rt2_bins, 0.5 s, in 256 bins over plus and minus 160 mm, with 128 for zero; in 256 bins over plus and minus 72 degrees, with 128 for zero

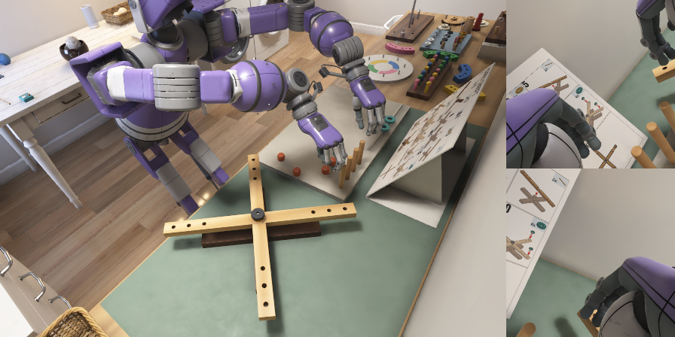R 623 20 152, 18 -4 -98, 93 -33 18, 28, tips 15 25 125, 24 68 125, 6 68 125, -10 40 66. L 641 197 154, 18 -10 -98, -85 48 -21, 28, tips 15 -25 124, 24 -68 125, 6 -69 125, -10 -40 66. Base. Camera 876 -542 736, -49 52 -70, 79 61 -10

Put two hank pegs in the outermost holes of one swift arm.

0 140 157 131 125 126 158 182 128 128 128 128 128 128 128 128 128 128 128 128 128 128 128 128 128 128 179 128 128 128 128 128 128 128 128 128 128 128 128 128 128 128
